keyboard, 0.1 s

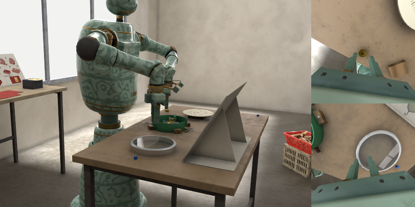R 5 352 1336, -1 100 1, 31 1 -95, 27. L 75 422 1938, -1 100 0, -7 0 -100, 36. Base. Camera 458, 0 21 98, 100 -2 0

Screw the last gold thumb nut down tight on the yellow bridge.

L> d1 f5 w1
